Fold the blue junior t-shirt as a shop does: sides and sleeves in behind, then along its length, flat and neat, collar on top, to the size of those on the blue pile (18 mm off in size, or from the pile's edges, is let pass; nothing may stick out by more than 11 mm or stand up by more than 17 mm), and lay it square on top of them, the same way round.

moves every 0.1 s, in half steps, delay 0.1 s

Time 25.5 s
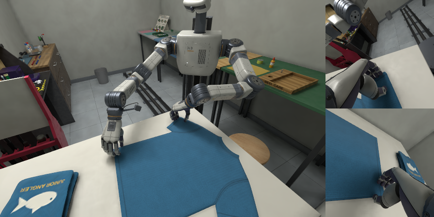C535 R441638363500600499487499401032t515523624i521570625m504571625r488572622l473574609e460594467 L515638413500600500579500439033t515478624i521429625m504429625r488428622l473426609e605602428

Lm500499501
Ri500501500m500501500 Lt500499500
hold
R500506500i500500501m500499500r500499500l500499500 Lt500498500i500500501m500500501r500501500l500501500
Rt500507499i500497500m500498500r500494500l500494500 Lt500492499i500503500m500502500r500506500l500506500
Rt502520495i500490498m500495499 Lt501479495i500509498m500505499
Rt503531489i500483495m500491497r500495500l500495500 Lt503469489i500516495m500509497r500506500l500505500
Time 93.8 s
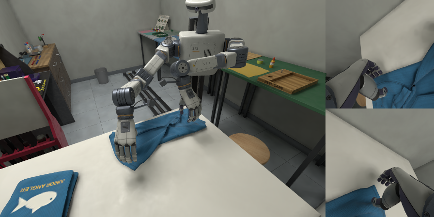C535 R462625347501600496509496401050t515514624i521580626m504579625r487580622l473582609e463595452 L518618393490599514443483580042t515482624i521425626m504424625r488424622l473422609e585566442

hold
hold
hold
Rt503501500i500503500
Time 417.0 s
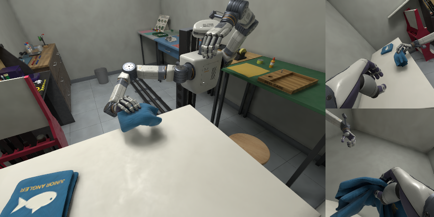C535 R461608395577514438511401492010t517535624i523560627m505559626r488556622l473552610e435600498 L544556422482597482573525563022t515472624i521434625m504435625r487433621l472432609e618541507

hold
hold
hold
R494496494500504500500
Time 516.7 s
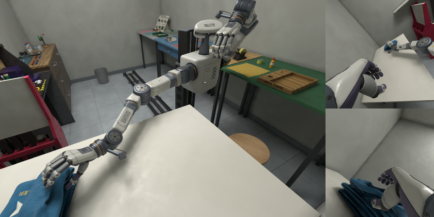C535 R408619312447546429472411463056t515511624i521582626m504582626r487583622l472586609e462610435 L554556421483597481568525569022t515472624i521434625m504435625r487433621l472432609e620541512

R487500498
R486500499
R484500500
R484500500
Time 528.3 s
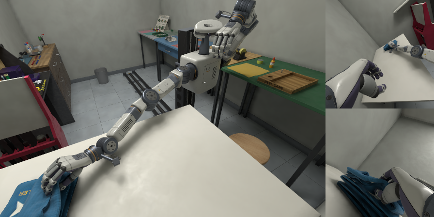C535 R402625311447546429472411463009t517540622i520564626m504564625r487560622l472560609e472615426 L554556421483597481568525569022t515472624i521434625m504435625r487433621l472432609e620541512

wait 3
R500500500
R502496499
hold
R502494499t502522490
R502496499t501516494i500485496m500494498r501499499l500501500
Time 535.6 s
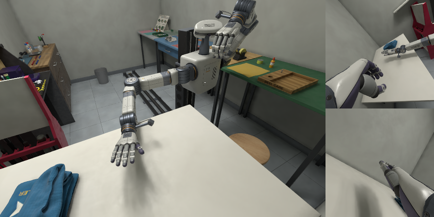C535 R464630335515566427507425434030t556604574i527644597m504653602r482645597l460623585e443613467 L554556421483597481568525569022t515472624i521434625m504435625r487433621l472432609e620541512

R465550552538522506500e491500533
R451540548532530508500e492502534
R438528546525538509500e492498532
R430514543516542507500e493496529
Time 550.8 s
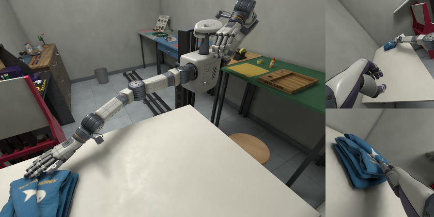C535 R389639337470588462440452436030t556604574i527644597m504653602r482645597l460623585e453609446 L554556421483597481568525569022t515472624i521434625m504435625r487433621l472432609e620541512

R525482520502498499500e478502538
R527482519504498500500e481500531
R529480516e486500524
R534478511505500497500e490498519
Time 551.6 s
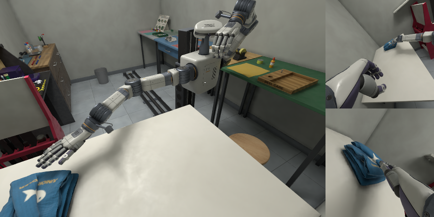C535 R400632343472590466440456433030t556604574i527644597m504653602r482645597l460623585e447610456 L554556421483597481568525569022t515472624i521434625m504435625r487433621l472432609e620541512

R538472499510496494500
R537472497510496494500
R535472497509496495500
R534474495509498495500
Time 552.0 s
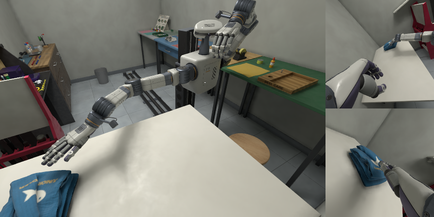C535 R407626343476593471440462430030t556604574i527644597m504653602r482645597l460623585e448609455 L554556421483597481568525569022t515472624i521434625m504435625r487433621l472432609e620541512

R532474491509498495500
R531476490509498495500
R531476485509496495500
R528476484509498495500
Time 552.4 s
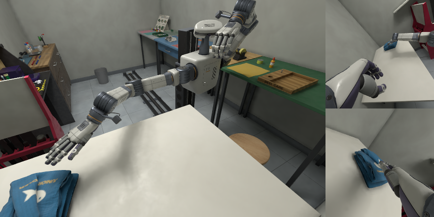C535 R413622342479595476440468427030t556604574i527644597m504653602r482645597l460623585e450609450 L554556421483597481568525569022t515472624i521434625m504435625r487433621l472432609e620541512

R529476482508498493500
R529476482508498493500
R528478480508498493500
R527478478509498495500
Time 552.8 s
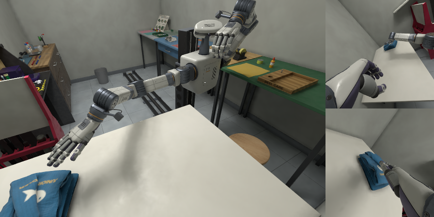C535 R419617339484597480440474424030t556604574i527644597m504653602r482645597l460623585e455608443 L554556421483597481568525569022t515472624i521434625m504435625r487433621l472432609e620541512

R524480477507498496500
R523482476507498496500
R521482477506498494500
R520484478506498494500
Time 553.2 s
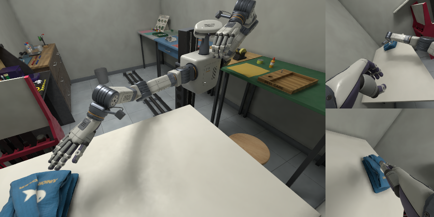C535 R424613335487598485440480422030t556604574i527644597m504653602r482645597l460623585e462606434 L554556421483597481568525569022t515472624i521434625m504435625r487433621l472432609e620541512

R518484479506498494500
R514488481505498497500
R511490487
hold
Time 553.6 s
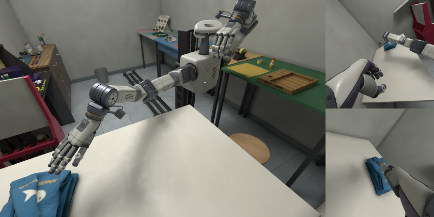C535 R427611331491599489441486421030t556604574i527644597m504653602r482645597l460623585e471601427 L554556421483597481568525569022t515472624i521434625m504435625r487433621l472432609e620541512

hold
hold
hold
Rt503498501i500498502
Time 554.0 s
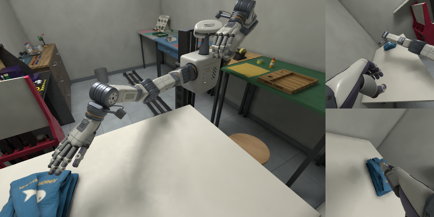C535 R428610331491599489441486421030t556604574i527644597m504653602r482645597l460623585e472600426 L554556421483597481568525569022t515472624i521434625m504435625r487433621l472432609e620541512

Rt518481511i498490510m500493506r501498502
Rt521452530i496480518m500479516r502489511l502497504
Rt500424544i495473521m499470519r503483515l505494507
Rt457409541i496473517m500463517r504469520l508488512
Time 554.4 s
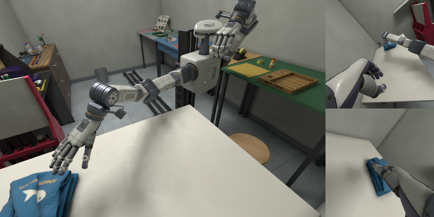C535 R428610331491599489441486421044t576577592i524631610m504640613r484639604l461622587e472600426 L554556421483597481568525569022t515472624i521434625m504435625r487433621l472432609e620541512

Rt441427523i498480510m500473509r503477513l509487511
Rt457458506m500483504r502482508
Rt482479497r501491503
Rt491492497l501497502
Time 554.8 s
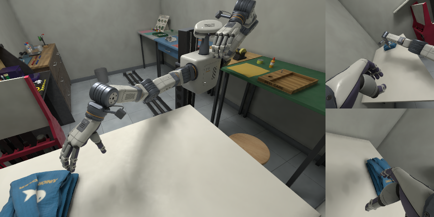C535 R428610331491599489441486421096t522494625i521606624m504607625r487611620l470608599e472600426 L554556421483597481568525569022t515472624i521434625m504435625r487433621l472432609e620541512

hold
Rl501499501
Rt498499500l501499501
Rl501499501
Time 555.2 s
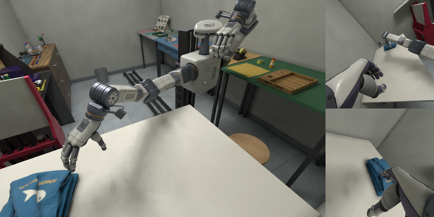C535 R428610331491599489441486421096t516488623i521606624m504606626r487607621l471606601e472600426 L554556421483597481568525569022t515472624i521434625m504435625r487433621l472432609e620541512

Rl501498501
Rl500499501
Rt500502501i500499501m500499500r500498500l500499501
R501502497497500502500
R502502499492500507500t500501500i500497501m500500499r500497500l500498501
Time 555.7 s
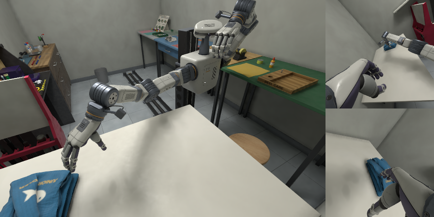C535 R428610331491599489441486421096t515488623i521606624m504606626r487606621l472604602e472600426 L554556421483597481568525569022t515472624i521434625m504435625r487433621l472432609e620541512

R500504500487500510500t500507502i500494502m500498500l500498501
R500504500485500511500t500504501i500496501m500496500r500497500l500498501
R501504497485500511500t500508502i500496501m500498500l500498501
R503504496485500511500t500514503i500493502m500497501r500496500l500497502
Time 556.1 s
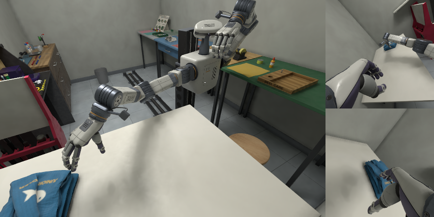C535 R428610330485597481442476422093t516494625i521600626m504603625r488603621l472602603e466605430 L554556421483597481568525569022t515472624i521434625m504435625r487433621l472432609e620541512

R503504496485500511500t499501500i501500500m500499500
R501506497484500511500t500508501i500496501m500496500r500495500l500497502
R501506497484500511500t500495498i500502499
R500506496484500511500i500498498m500496500r500495500l501497502
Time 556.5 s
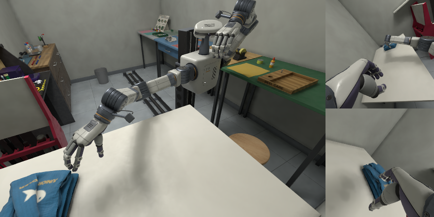C535 R428611329478593472444464425081t515502627i521594628m504600625r488598621l472599605e460607437 L554556421483597481568525569022t515472624i521434625m504435625r487433621l472432609e620541512

R499506494484500511500t500495498m500495500
R499508494484500511500t500501499i500497498m500495500r500495500l500496502
R499510494484500511500i500500499m500495500r500497500l500498501
R498510492485500511500t500504500i500496500m500495500r500495500l500497501
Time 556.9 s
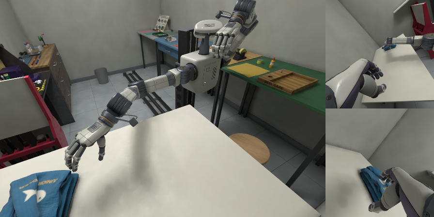C535 R428612328471588462447452430080t515499625i521592625m504595625r488593621l472594608e456607442 L554556421483597481568525569022t515472624i521434625m504435625r487433621l472432609e620541512

R497510490485500511500t500504500m500495500
R493512488485500511500t500504500i500495500m500495500r500495500l500496501
R490512487485500511500t500504500i500496500m500495500
R489514485485498511500t500504500i500496500m500495500r500495500l500495501
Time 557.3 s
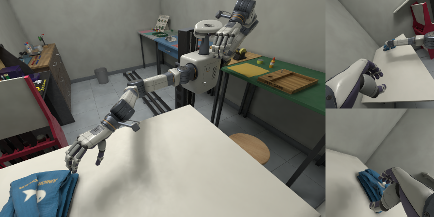C535 R427614325464581454451442435070t515503625i521588626m504589625r488588621l473590609e454607445 L554556421483597481568525569022t515472624i521434625m504435625r487433621l472432609e620541512

R487514484485500511500t500504500i500496500m500496500
R486514483485500511500t500504500i500495500m500495500r500495500l500495500
R485514481487500510500t500504500l500497500
R485514481487500510500t500504500i500496500m500495500r500496500l500496500
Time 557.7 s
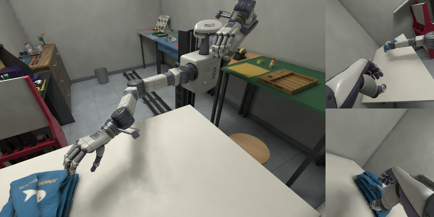C535 R424616322459574446456433441060t515508625i521583626m504583625r488583621l473584609e453607446 L554556421483597481568525569022t515472624i521434625m504435625r487433621l472432609e620541512

R482514485489500509500t500504500i500497500m500497500l500498500
R482514485489500509500t500504500i500496500m500496500r500497500l500497500
R482512487490500508500t500504500m500498500
R483510486490500508500t500504500i500497500m500497500r500497500l500498500
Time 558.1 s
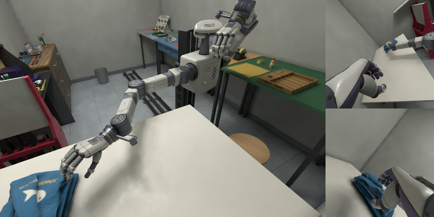C535 R421619319455567441460426446051t515512625i521578626m504578625r488579621l473581609e454608444 L554556421483597481568525569022t515472624i521434625m504435625r487433621l472432609e620541512

R483510489492500507500t500502500m500499500
R483508489492500507500t500509499i500494499m500497499r500497500l500498500
R483508489494500506500t500503500i500499500m500499500
R483508489493500504500t500508499i500496499m500497499l500498500
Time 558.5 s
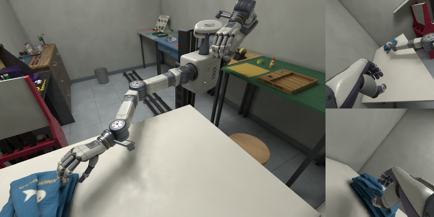C535 R417620316453562438463422450042t515518624i521574625m504576625r488576621l473579609e456608442 L554556421483597481568525569022t515472624i521434625m504435625r487433621l472432609e620541512

R481506490495500503500t500499500i500501500m500501500
R483506489495500503500t500499500m499500500r500499500l500498500
R483504491t500498501m500499501l500499500
R486504492497500502500
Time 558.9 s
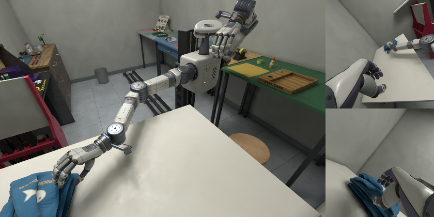C535 R414621314452559435465419453040t515519624i521574625m504576625r488575621l472577609e458609439 L554556421483597481568525569022t515472624i521434625m504435625r487433621l472432609e620541512

R491502496m500499500
R496502497
hold
hold
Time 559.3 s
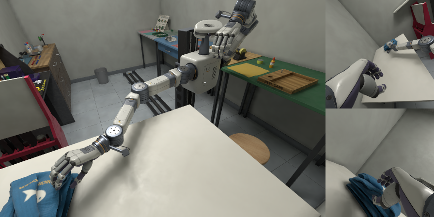C535 R412622313451558435465419453040t515519625i521574625m504574625r488575621l472577609e459610438 L554556421483597481568525569022t515472624i521434625m504435625r487433621l472432609e620541512

hold
R495500498
R489500497
R486500496
R486500496
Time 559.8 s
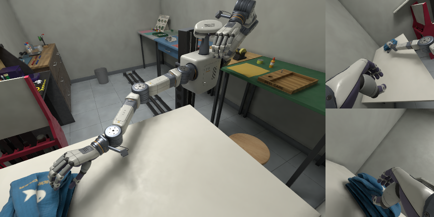C535 R411622313451558435465419453040t515519625i521574625m504574625r488575621l472577609e460610437 L554556421483597481568525569022t515472624i521434625m504435625r487433621l472432609e620541512

R486500496
R485500497
R485500497
R483500498
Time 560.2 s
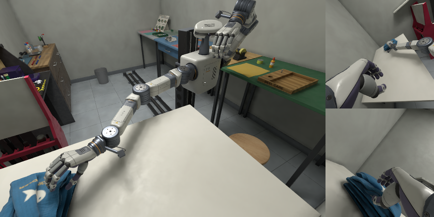C535 R408622312451558435465419453040t515519625i521574625m504574625r488575621l472577609e461611435 L554556421483597481568525569022t515472624i521434625m504435625r487433621l472432609e620541512

R483500498
R484500500
R485498502
R483498503
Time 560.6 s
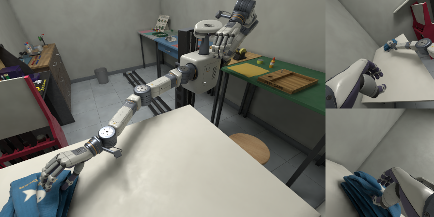C535 R405622312451558435465419453040t515519625i521574625m504574625r488575621l472577609e463611433 L554556421483597481568525569022t515472624i521434625m504435625r487433621l472432609e620541512

R483500503
R483500503
R486500503
R485500506
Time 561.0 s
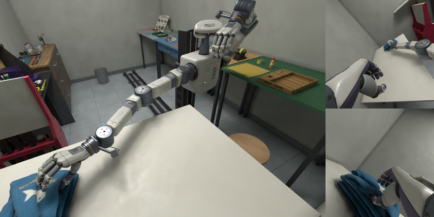C535 R402622313451558435465419453040t515519625i521574625m504574625r488575621l472577609e464612432 L554556421483597481568525569022t515472624i521434625m504435625r487433621l472432609e620541512

R487500505
R488500507t500503499i500497500m500497500r500497500l500497500
R493502504t500510498m500498500r500495500l500495500
R497504504t499505499i500497500m500496500l500496500
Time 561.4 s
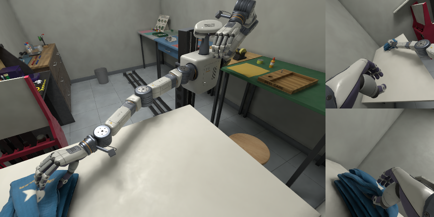C535 R400622314451558435465419453037t516521624i521573625m504573625r488573621l472575609e465612432 L554556421483597481568525569022t515472624i521434625m504435625r487433621l472432609e620541512

R502506503t499500500i500501500m500499500r500495500l500495500
R502506503t501510498i500494499m500496499r500496500l500496500
R502506503t500502500i500496500m500496500
R502506503t500502501m500496501r500496500l500496500
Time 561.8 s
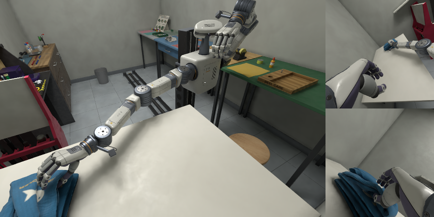C535 R400623314451558435465418454026t516529623i521569625m504570625r488568621l472569609e464612433 L554556421483597481568525569022t515472624i521434625m504435625r487433621l472432609e620541512

R504506503t499499502i500498501m500496501
R502506503t499501501i500497501m500495500r500495500l500495500
R502504503t500504500i500496500m500495499
R501504502t500504500i500495500m500496500
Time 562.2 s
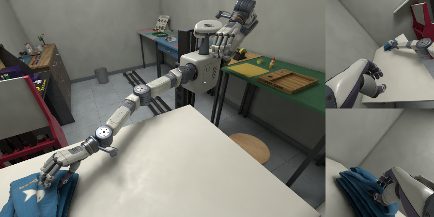C535 R400624315451558435465418454021t515529625i521566626m504564625r488563621l472565609e462611434 L554556421483597481568525569022t515472624i521434625m504435625r487433621l472432609e620541512

R501502502t501518494i500491497m500495498r500496500l500496500
Rt503532486i499483494m500492496r500496500
Rt504532484i499483493m500491496r500496500l500496500
hold
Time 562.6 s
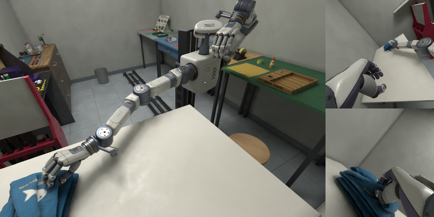C535 R400624315451558435465418454004t515541622i521559624m504559624r488559621l472561609e462611435 L554556421483597481568525569022t515472624i521434625m504435625r487433621l472432609e620541512

Rt505532481i500481492m501490496
Rt506533480i500480491r500499500l501499500
Rt505534480i499479491m501489496r500498500l501498500
hold
Rt504534479i495479491m500488495r500498500l500498500
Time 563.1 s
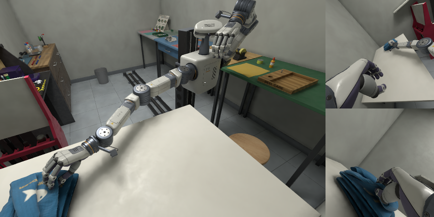C535 R400624315451558435465418454002t517542622i525559624m504559625r488556622l473558609e462611435 L554556421483597481568525569022t515472624i521434625m504435625r487433621l472432609e620541512

Rt504535479i495478491m501487495r500498500l500498500
hold
Rm501487495r500498500
Ri503476489m500487494l500499500
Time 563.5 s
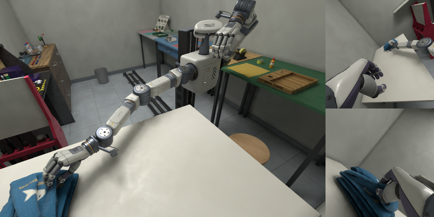C535 R400624315451558435465418454001t515543622i516560625m504558625r488554622l473556609e462611435 L554556421483597481568525569022t515472624i521434625m504435625r487433621l472432609e620541512

Rt507535478r500498500
Ri503475489m501487494l500499500
Rt505536478
Rt504536478
Rm501487494
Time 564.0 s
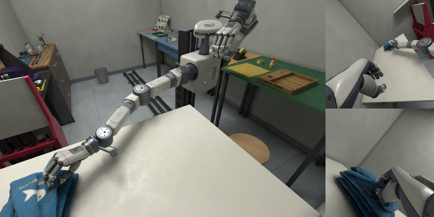C535 R400624315451558435465418453001t517543622i520560625m504557625r488553622l473555609e462611435 L554556421483597481568525569022t515472624i521434625m504435625r487433621l472432609e620541512

Rr500499500l500499500
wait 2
R500500500503500498500i500474488
R500500500507500496500
R501500502510500492500
R503502501510500492500
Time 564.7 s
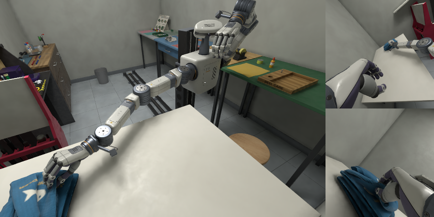C535 R400624315452560436464420451001t516543622i519560625m503557625r488552622l472554609e462611435 L554556421483597481568525569022t515472624i521434625m504435625r487433621l472432609e620541512

R503502501510500492500
R503504501510500492500
R501506502508500493500
R501508502507500496500
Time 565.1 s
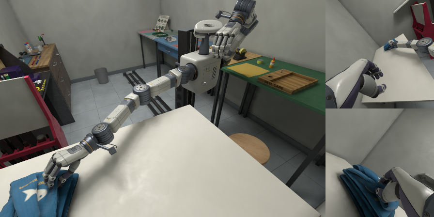C535 R401625316455567440460425446001t516543622i519560625m503557625r488552622l472554609e462611435 L554556421483597481568525569022t515472624i521434625m504435625r487433621l472432609e620541512

R500508500505500497500
R500510500505500497500
R500510500
R500512500
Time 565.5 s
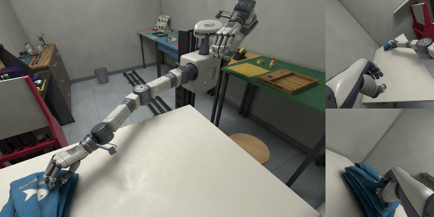C535 R401627316457569442459428444001t516543622i519560625m503557625r488552622l472554609e463611434 L554556421483597481568525569022t515472624i521434625m504435625r487433621l472432609e620541512

R500512500
R500514500
R498514501
R497514499
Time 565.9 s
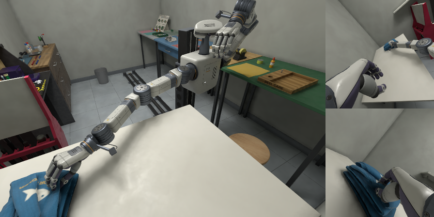C535 R402628316457569442459428444001t516543622i519560625m503557625r488552622l472554609e463611434 L555556421483597481567525569022t515472624i521434625m504435625r487433621l472432609e620541512

hold
Rt505536477
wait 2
R499512498
R500512500
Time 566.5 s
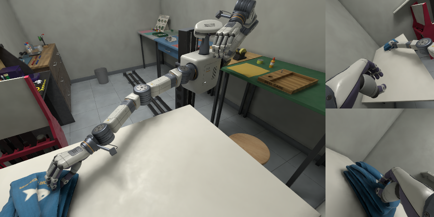C535 R401628316457569442459428444001t516543622i519560625m503558625r488553622l472554609e463611434 L555556422483597481567526569022t515472624i521434625m504435625r487433621l472432609e620541512

R501510502
R501510502
R501510502
R501510502
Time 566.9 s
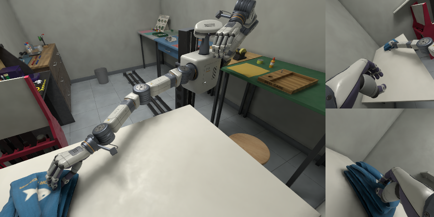C535 R402628317457569442459428444001t516543622i518560625m503558625r488553622l472554609e461611435 L555556421483597481567525569022t515472624i521434625m504435625r487433621l472432609e620541512

R502510503
R502510503
R502508503
R502508503
